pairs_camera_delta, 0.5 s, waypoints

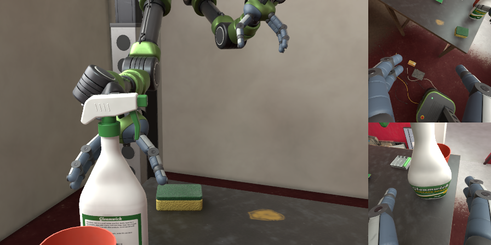R -112 93 627, 1 75 -67, -100 1 -1, 126, tips 0 -75 146, 12 74 147, -12 74 147. L 216 -218 1021, 0 94 -33, -99 -4 -11, 102, tips 0 60 146, 12 -59 147, -12 -59 147. Camera 364, 0 -97 -25

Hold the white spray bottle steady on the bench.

R: position x=+1 y=+41 z=-36 rotation rx=+0.1 ry=+0.4 rz=+0.6 grip=-26 thumb thumb_x=+0 thumb_y=+18 thumb_z=-1 index index_x=+0 index_y=-18 index_z=-1 middle middle_x=+0 middle_y=-18 middle_z=-1 | L: position x=+0 y=+1 z=-1 grip=+1 thumb thumb_x=+0 thumb_y=+0 thumb_z=+0 index index_x=+0 index_y=+0 index_z=+0 middle middle_x=+0 middle_y=+0 middle_z=+0
